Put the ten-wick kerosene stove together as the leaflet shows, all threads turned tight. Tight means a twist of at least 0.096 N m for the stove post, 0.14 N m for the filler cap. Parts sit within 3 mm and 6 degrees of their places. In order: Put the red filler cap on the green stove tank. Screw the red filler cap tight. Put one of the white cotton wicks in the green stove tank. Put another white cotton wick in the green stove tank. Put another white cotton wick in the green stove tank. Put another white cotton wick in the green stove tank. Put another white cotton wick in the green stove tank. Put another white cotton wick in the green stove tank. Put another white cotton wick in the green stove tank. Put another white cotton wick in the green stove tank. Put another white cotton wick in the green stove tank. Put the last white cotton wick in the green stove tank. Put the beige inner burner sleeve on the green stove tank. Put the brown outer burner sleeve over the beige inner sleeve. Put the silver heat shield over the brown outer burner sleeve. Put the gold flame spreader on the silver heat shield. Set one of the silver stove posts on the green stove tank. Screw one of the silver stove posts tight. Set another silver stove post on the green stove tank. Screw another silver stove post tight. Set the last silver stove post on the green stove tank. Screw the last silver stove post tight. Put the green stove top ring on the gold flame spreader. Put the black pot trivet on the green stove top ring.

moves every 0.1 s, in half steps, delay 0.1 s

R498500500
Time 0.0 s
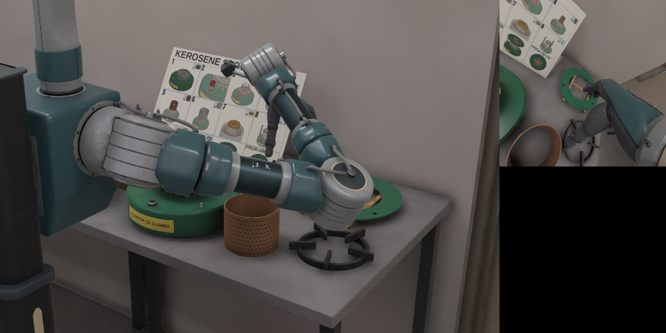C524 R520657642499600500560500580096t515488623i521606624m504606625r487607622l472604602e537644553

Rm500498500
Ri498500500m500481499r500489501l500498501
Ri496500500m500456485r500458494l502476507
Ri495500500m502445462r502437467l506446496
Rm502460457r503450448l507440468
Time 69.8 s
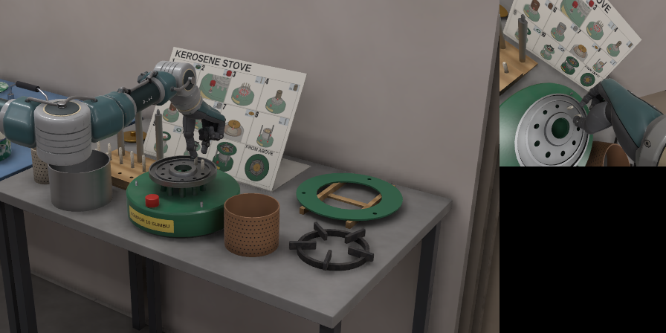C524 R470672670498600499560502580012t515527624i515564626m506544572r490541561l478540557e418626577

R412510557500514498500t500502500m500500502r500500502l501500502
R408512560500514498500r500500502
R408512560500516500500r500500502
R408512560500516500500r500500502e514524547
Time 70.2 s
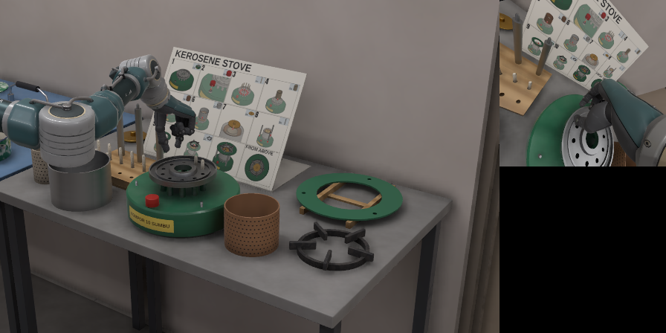C524 R452674682499600499568502573010t515529624i515565626m507543574r490541564l479539559e420631583

R410512559500514498500e514526553
R414514557500512498500r500499501e514528563
R418518555500514500500r500499501
R422518551500512500500
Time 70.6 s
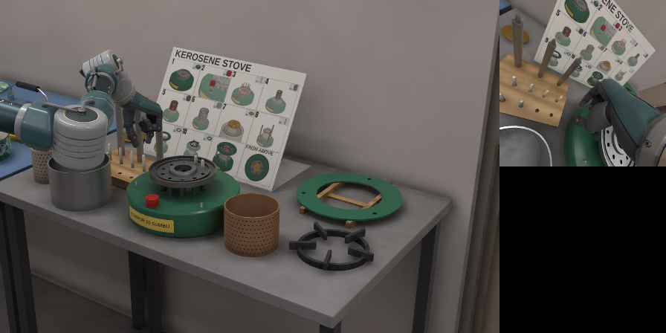C524 R433676695499600499575501566010t515529624i515565626m507543574r490541565l479539560e422637597

R426522547500512500500
R432526541500510500500
R440530538500508500500
R457538526500506500500
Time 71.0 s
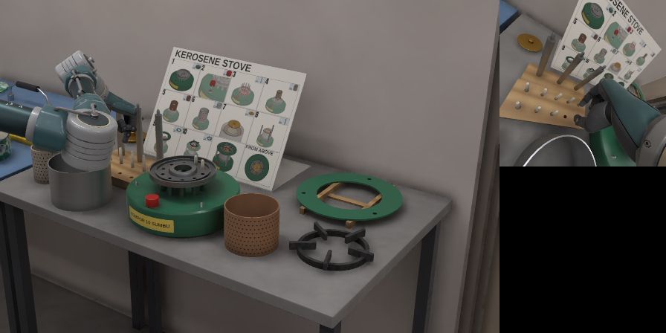C524 R418681705499600499580501559010t515529624i515565626m507543574r490540566l479539560e422644611

R473546517500504500500
R488542508
R494532502
R496518500
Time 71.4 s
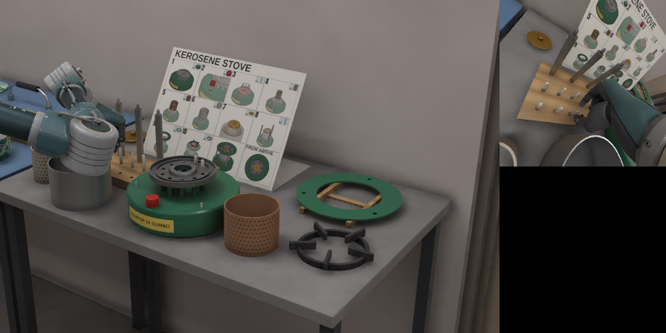C524 R414690708499600499582501557010t515529624i515565626m507543574r490540566l479539560e421649614

R498508500
hold
hold
hold
Rt500505500i501494500
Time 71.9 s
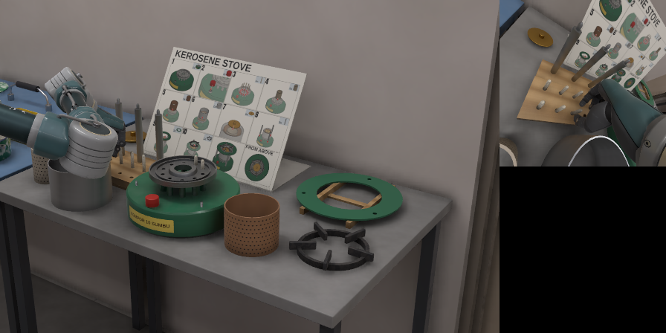C524 R414691708499600499582501557010t515529624i515565626m507543574r490540566l479539560e420649614

hold
Rt500505500i501493500
Rt499504500i500494500
Rt499504500i500494500
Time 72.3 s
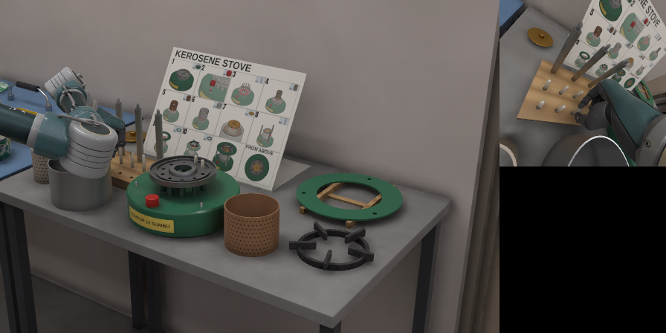C524 R414691708499600499582501557000t515535624i516557626m507544574r490540566l479539560e420649614

Rt500504500i501493499
Rt501503499i501495498
Rt501506497i501493497m500500497r500500497l500500498
R498494500i501494498
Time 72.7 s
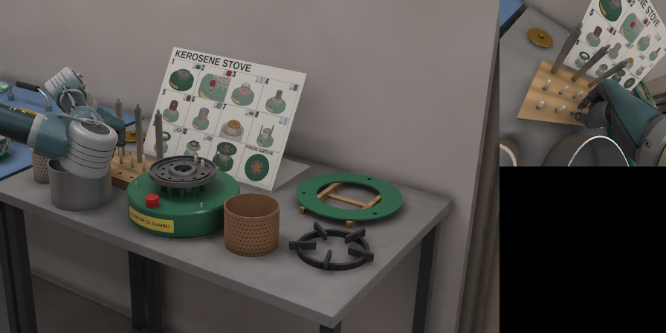C524 R414691708499600499582501557000t515535624i516554626m507544574r490540565l479539559e420649614

R498480500t501508498i501493498m500500497r500500497l501500497
R500460498m500500497r500500497e508478500
R504442494m500500497l500500498
R517430485502500498500
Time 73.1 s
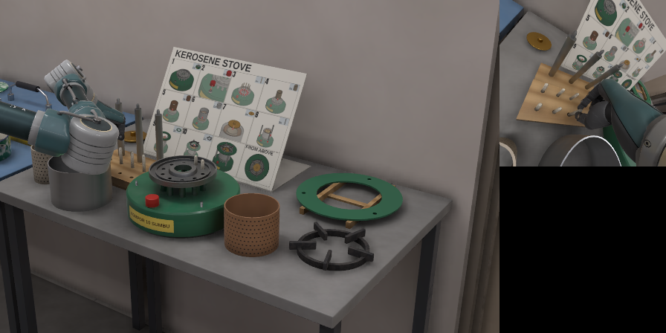C524 R414683707499600499582501557000t515536624i516555626m507544569r490540561l479539556e422645614

R537428471m500500497r500501498l500501498
R556434458500500498500
R566444451500500498500
R572456449
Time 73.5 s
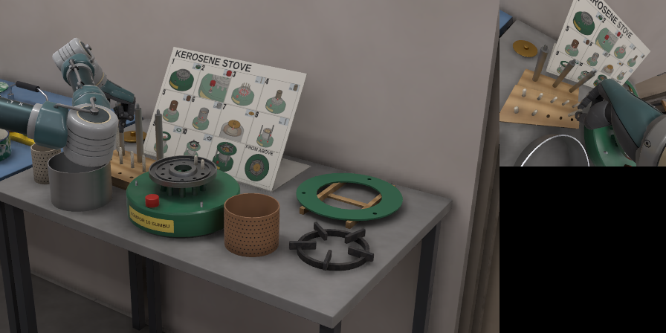C524 R426669699500600500582499557000t515536624i516555626m507544567r490541560l479540554e423638604

R574462447502500498500
R576468445502502496500
R576474445
R574478447500500498500
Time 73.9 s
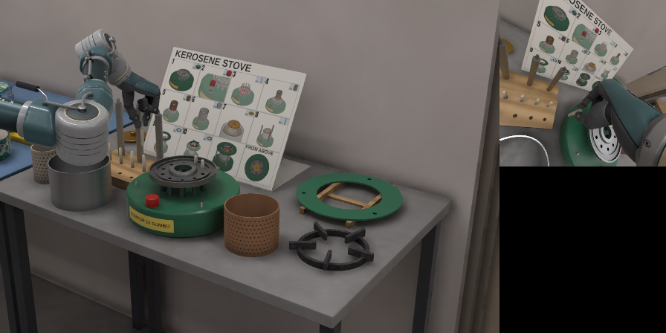C524 R443662688502600501582498557000t515536624i516555626m507544567r490541560l479540554e422631590

R572480449502500496500
R568486449
R564492450
R554504460500500498500
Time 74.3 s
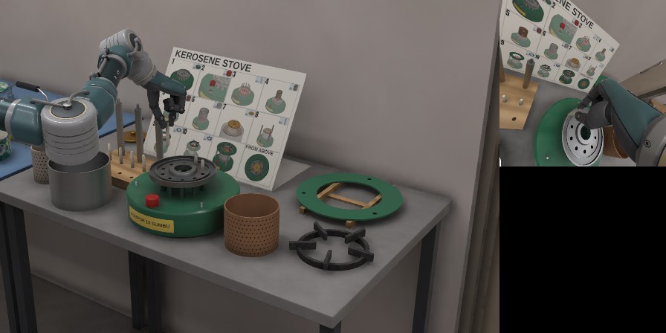C524 R458659677503600502582496557000t515536624i516555626m507544567r490541560l479540554e419627580

R539520472
R523530483
R508530492
R500522498
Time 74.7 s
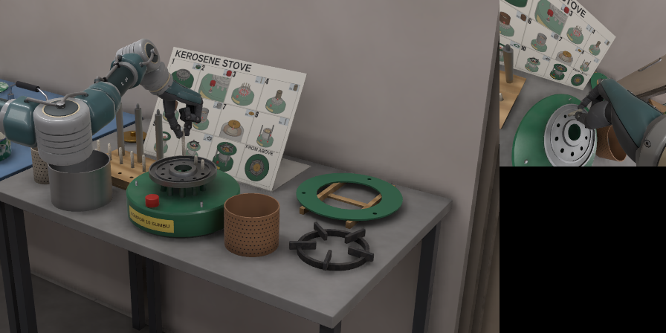C524 R465664672504600502582495557000t515536624i516555626m507544567r490541560l479540554e417626577

R496510500
hold
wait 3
R498502502
R496504504500500502500
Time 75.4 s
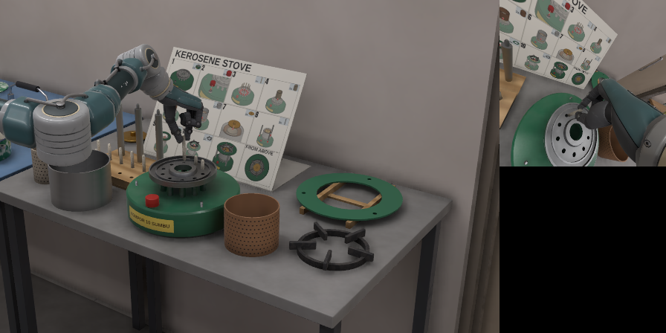C524 R464665672504600502582495557000t515536624i516555626m507544567r490541560l479540554e417626577

R496506504
R496506504500500502500
R496508502
R496508500
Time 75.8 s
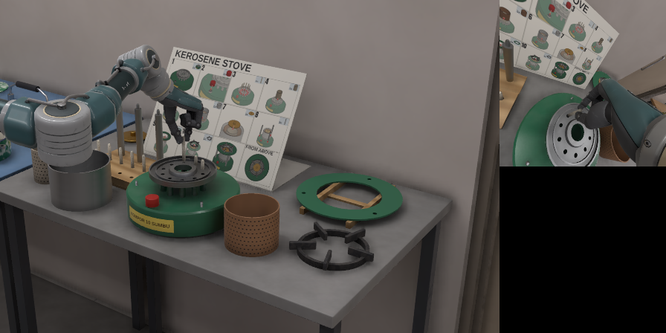C524 R464666673503600502582497557000t515536624i516555626m507544567r490541560l479540554e418627578

R498510498
R498510500
R498512500
R496512500
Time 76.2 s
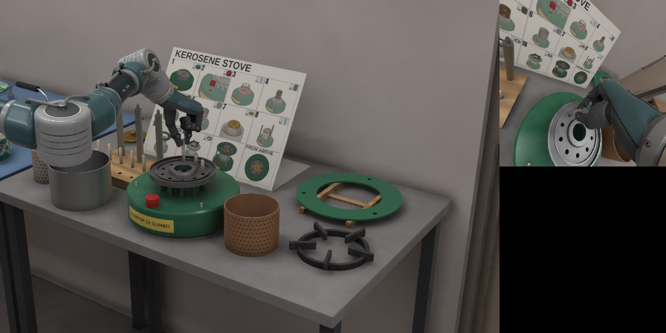C524 R464668673503600502582497557000t515536624i516555626m507544567r490541560l479540554e418627578

R498512500
R498512500
R498512500
R498512500
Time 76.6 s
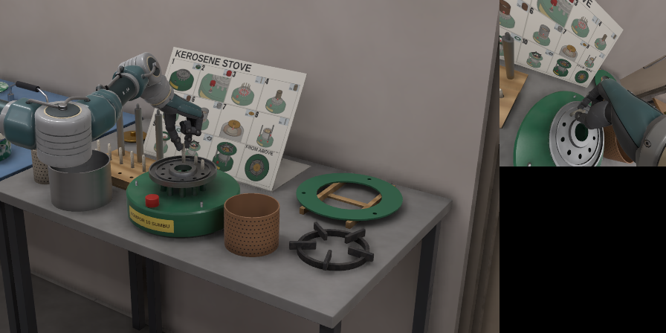C524 R464671673503600502582497557000t515536624i516555626m507544567r490541560l479540554e417627577

R498512500
R496512500
R496512500
R498510500
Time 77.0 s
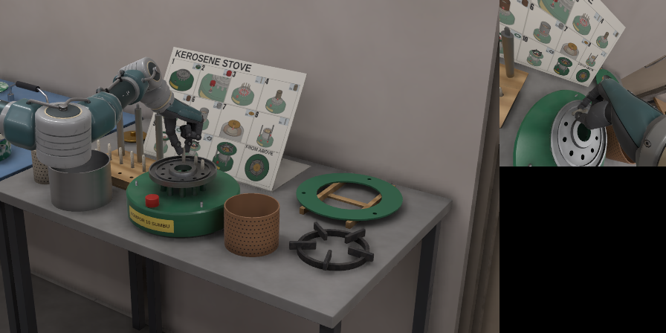C524 R464674673503600502582497557000t515536624i516555626m507544567r490541560l479540554e417628577

R498510500
R498510500
R498508500
hold
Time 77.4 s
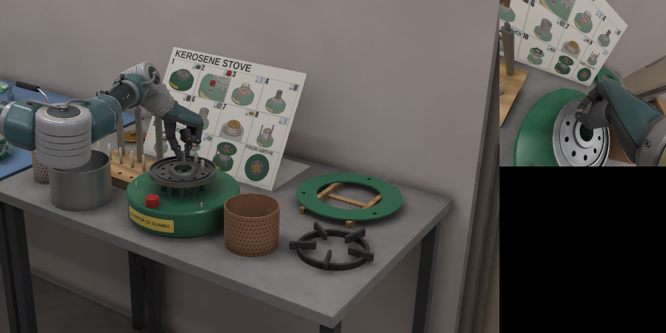C524 R464676673503600502582497557000t515536624i516555626m507544567r490541560l479540554e417628577

hold
hold
R496502500t500503499i500496499
Rt499500500i500499500
R498502500t500499500i500501500
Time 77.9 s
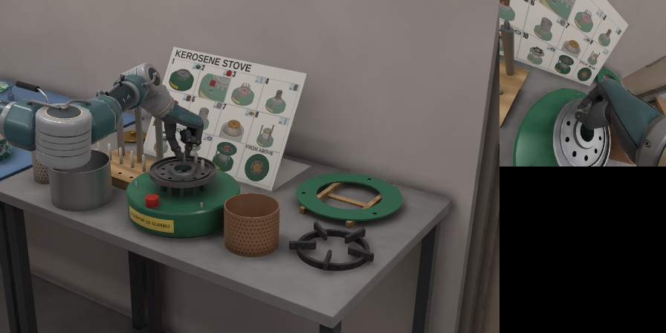C524 R464676673503600502582497557000t515536624i516555626m507544567r490541560l479540554e417628577

R498498500t500498500i500501500
R498486500t501498500i500502500e500492498
R496474500t501497500i500503500e500490498
R490476504500498500500t500494500i499509499m500500502r500500502l500500502e502490502
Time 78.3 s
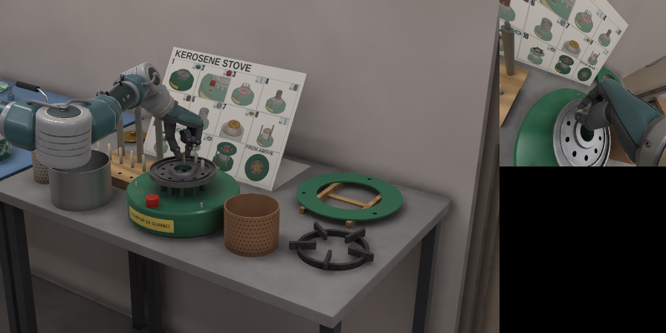C524 R464674673503600502582497557002t515534625i516557626m507544567r490541560l479540554e417627577

R482486511500496500500t500496500i499508499m500501504r500499503l500499504e502498504
R463496525500490500500r500498503
R444506538500486500500i500501500m500501503r500499503
R428512549498482500500l500500502
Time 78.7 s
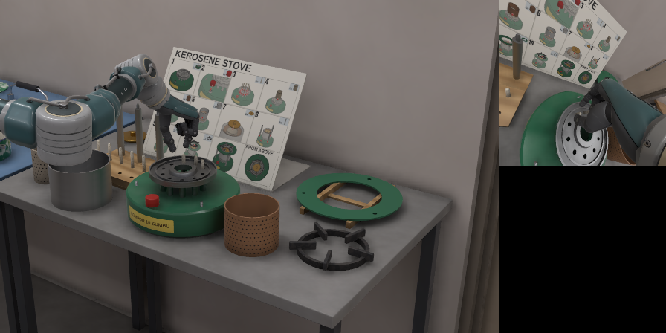C524 R459672677502600502579497561011t515529625i515565625m507545570r490539563l478539558e418628579

R416516557498478502500m500500502r500500502
R412520561498478502500
R412522561500478502500r500501501
R412524559500478502500m499499501r500501501e510524546
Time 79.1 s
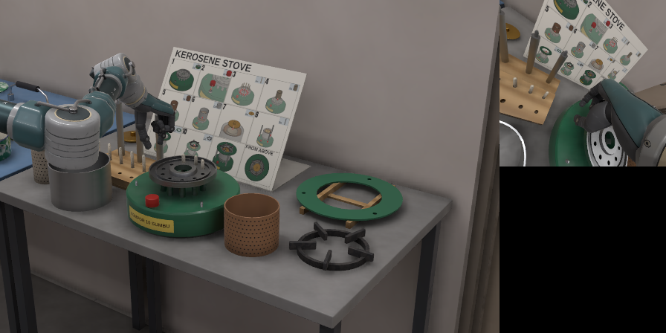C524 R441675689501600501569498572011t515529625i516564625m507545572r490539565l478540559e421634588

R414524559500478500500
R418520557500478500500m500499501
R420522553498480502500m500500501
R424522549498482502500
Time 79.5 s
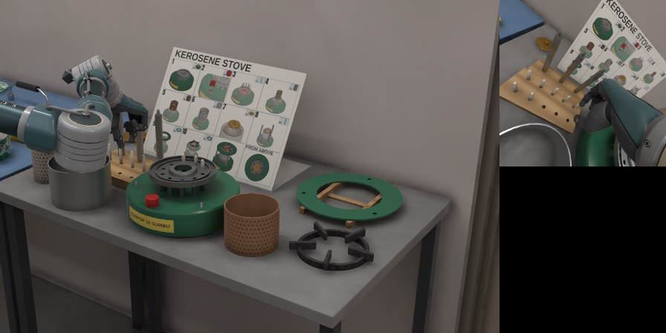C524 R423680702501600501556499583010t515529625i516564625m506544574r490540566l478540559e422640599

R430522547500482500500
R436522544500484500500
R445522536500486500500
R463524525500490500500e497514526
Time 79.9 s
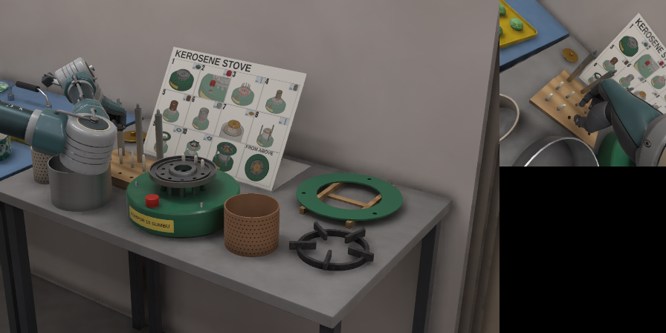C524 R409685712500600500546500589010t515529625i516564625m506544574r490540566l478540559e421646610

R482526511e498508512
R492528504e498508502
R496528500
R498518500
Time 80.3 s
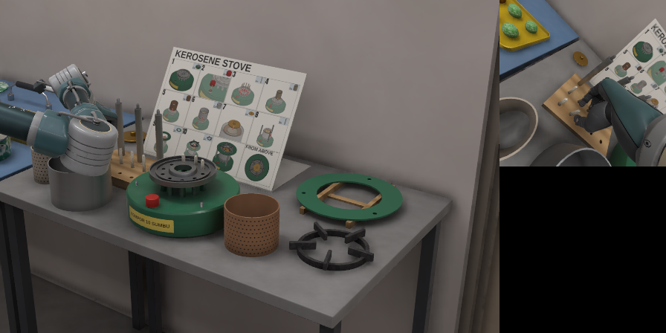C524 R405690714500600500543500590010t515529625i516564625m506544574r490540566l478540559e421648612

hold
hold
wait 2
Rt500506500i500495500
hold
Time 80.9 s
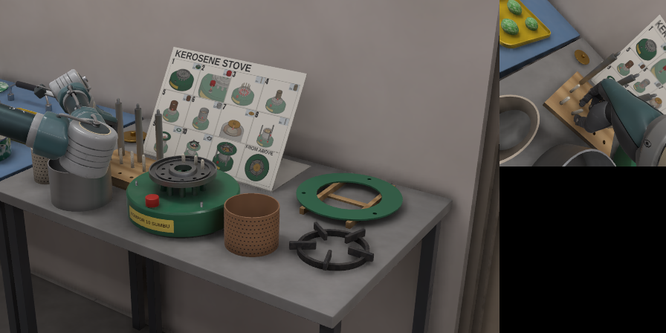C524 R405692714500600500543500590008t515530625i516563626m506544574r490540566l478540559e421648612

Rt500506500i500495500
Rt500505500i501495500
Rt500505500i501495500
Rt500505500i501494500
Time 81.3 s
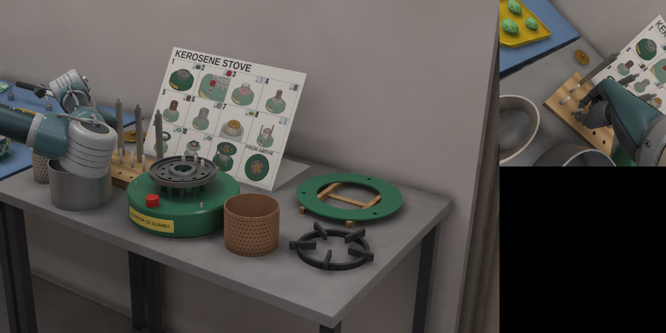C524 R405692714500600500543500590000t515537625i516557626m506544574r490540566l478540559e421648612

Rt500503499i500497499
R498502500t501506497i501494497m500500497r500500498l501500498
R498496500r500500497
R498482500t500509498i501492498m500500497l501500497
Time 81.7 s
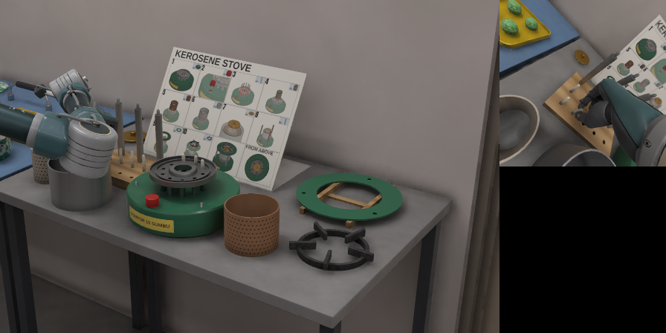C524 R405691714500600500543500590000t515537624i516556625m506544572r490540564l479540558e421648612

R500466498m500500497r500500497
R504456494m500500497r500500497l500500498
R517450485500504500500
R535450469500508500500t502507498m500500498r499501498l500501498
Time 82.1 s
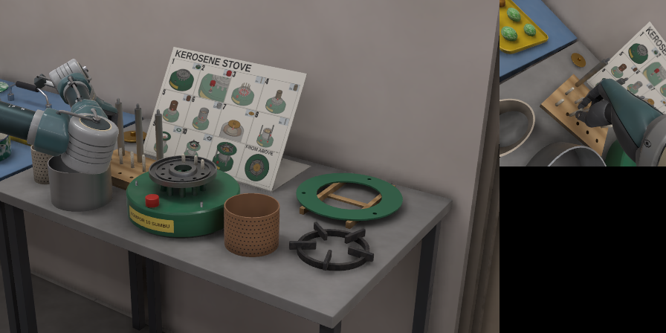C524 R407682713500600500544500590000t515541624i517553625m506544568r491540561l479540555e422644611

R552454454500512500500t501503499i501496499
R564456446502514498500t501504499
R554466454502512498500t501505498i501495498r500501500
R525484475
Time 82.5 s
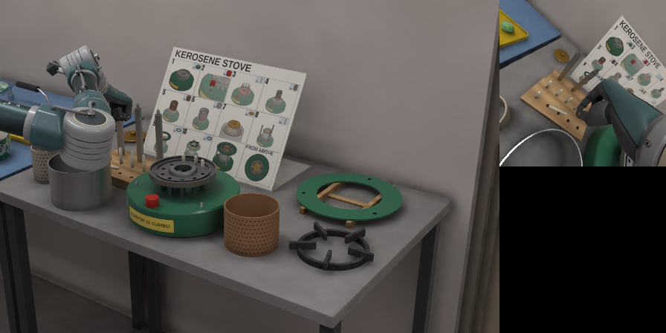C524 R420673703501600501552498585000t515541624i517552625m506544567r490541560l479541554e423638599

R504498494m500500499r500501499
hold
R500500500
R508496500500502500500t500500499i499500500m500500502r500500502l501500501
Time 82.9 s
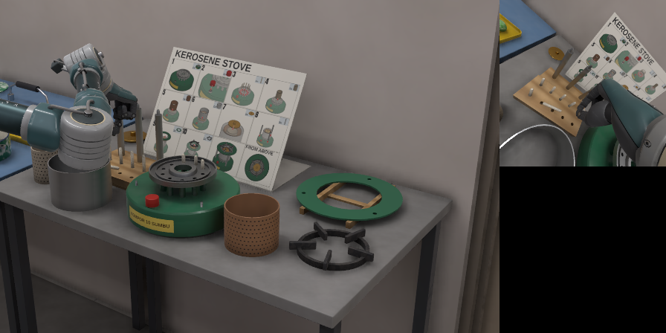C524 R421673702501600501552499585000t515541624i517552625m506544566r490542559l479541554e423637598

R522498505500504500500t500492500i499508500m500498504r500498503l501499504
R542514510500506500500t500489500i498512500m500498505r500497504l500500503
R553530514498506500500t500490501m500499504r500498504l500500503
R554548512498506500500r500500502l500500502
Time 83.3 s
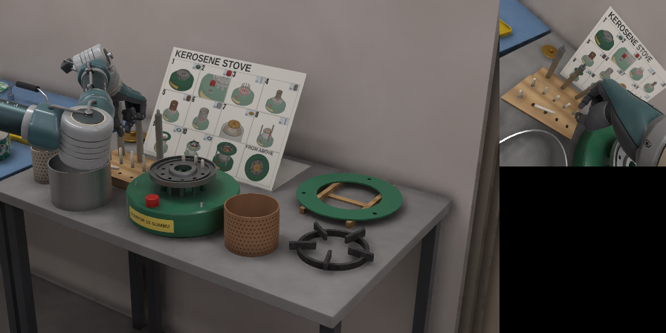C524 R429675704500600501555500583006t515531624i515562625m506542572r490539563l479540557e423638600

R546558510498506500500m500501502r500501502
R526560505l500499501
R510552502m500501502r500501501
R500540500l500499501
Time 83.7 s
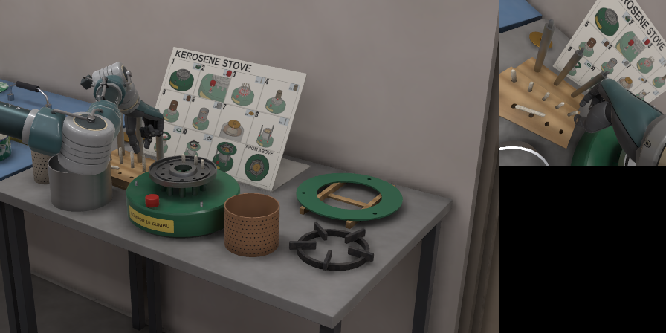C524 R436687705500600499557501582010t515529625i515565625m506543574r490540565l479539559e422642601

R498528500r500500501
R496514500
hold
hold
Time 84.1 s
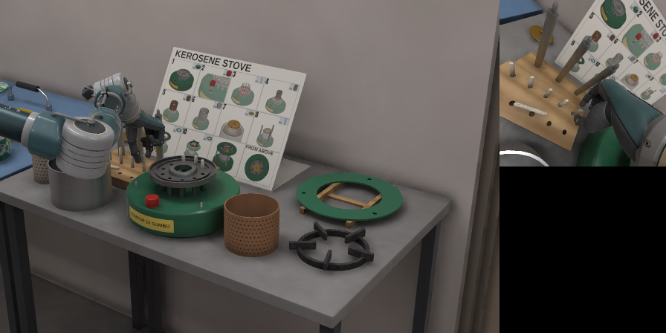C524 R436691705500600500557500582010t515529625i515565625m506544575r490540566l478539560e421643601

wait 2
Rt500504500i500497500
Rt500506500i500496500
Ri500496500
Rt500505500i501496500
Rt500505500i501496500
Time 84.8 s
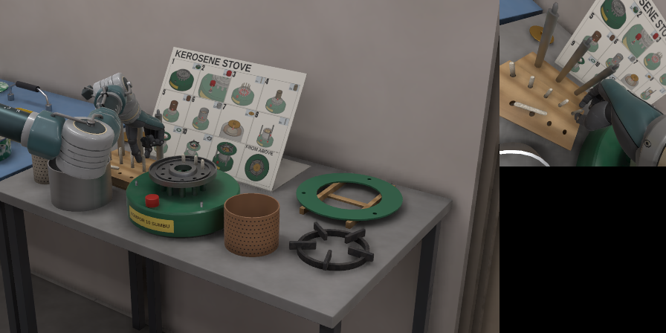C524 R436691705500600500557500582003t515534625i515561625m506544575r490540566l478539560e421643601

Rt500505500i501496500
R498502500t500505500i500496500
Rt500502499i500499499
Rt500504498i500496498m500500498r500500498l501500498
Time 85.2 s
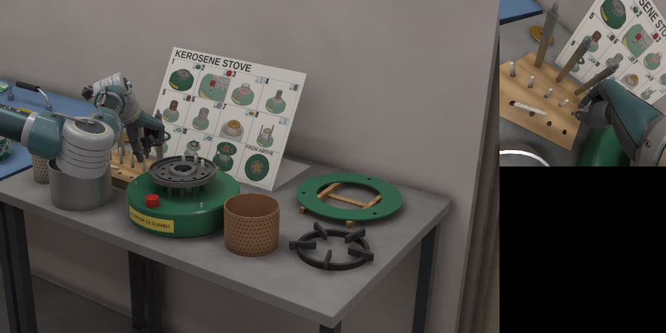C524 R436691705500600500557500582000t515538625i516558626m506544575r490540566l478539560e421643601

Rm500500497r500500497l501500497
R498496500t501505499i501495499m500500497r500500497
R498482500m500500497r500500497l500501498
R498462498
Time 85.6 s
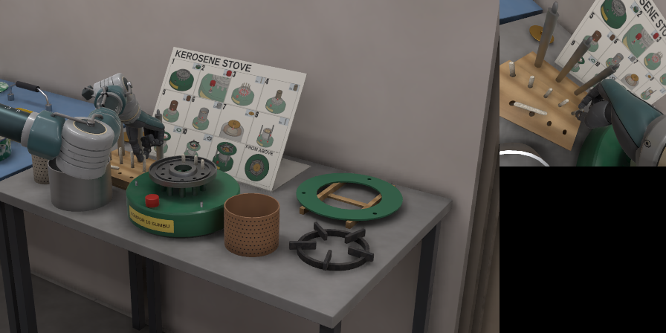C524 R436691705500600500557500582000t515539624i516557625m506544572r490540563l479539557e422643601

R500438494m500500497r500501498l500501498
R508420488502504500500
R521412473500506498500t500505498m500500498
R532414457500508498500r500501499e503458468
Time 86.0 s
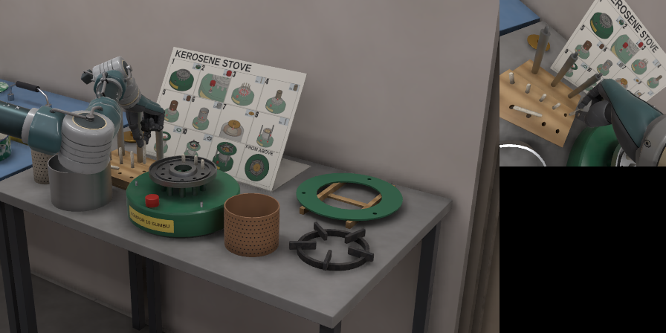C524 R437676703500600500559500581000t515539625i516557625m506544569r490541561l479540555e423638599

R544426444502512498500i500495498e498458452
R553438434502514498500m500500499l500500499e494460450
R557450426500516498500t501506499
R559460422500518498500i501495499
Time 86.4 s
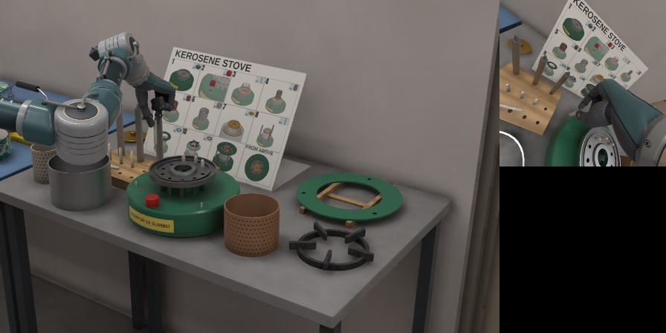C524 R448661691502600501566498575000t515539624i516557625m506544568r490541560l479540554e421629588

R561468422502518498500r499500499
R561474424502516498500t501506498m500500499
R559482424500516498500i501494498
R557490426500516498500
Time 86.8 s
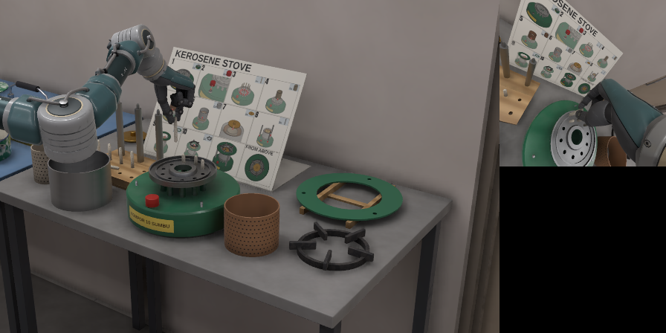C524 R462654674503600502575496566000t515540625i516557626m506544567r490541559l478540554e417624577

R553502434502514498500
R546518442502512498500
R532540457500510498500
R517550475500506498500
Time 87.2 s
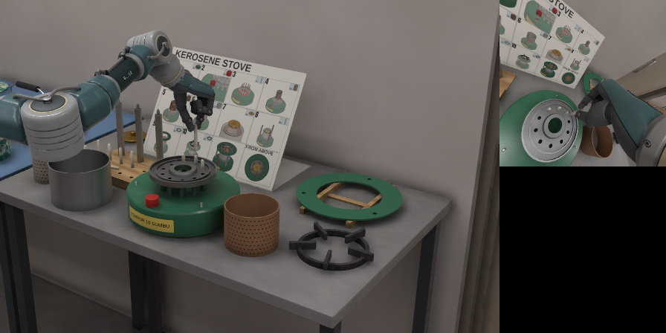C524 R473656660504600503581495558000t515539624i516557625m506544567r490541559l478540554e414621569

R506544490
R500530498
R498516500
hold
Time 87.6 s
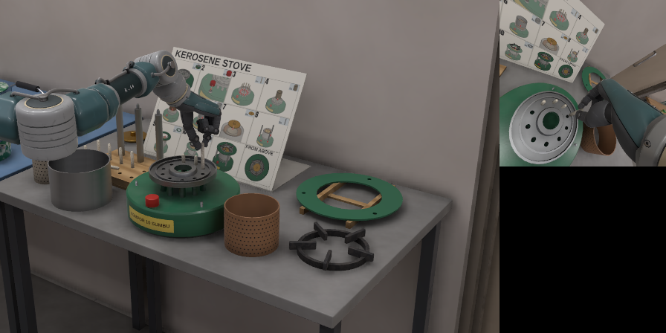C524 R475665658505600503582495557000t515539624i516557625m506544567r490541559l478540554e413620568

hold
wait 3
R498504500500500502500
R498508500500500504500
R498510500
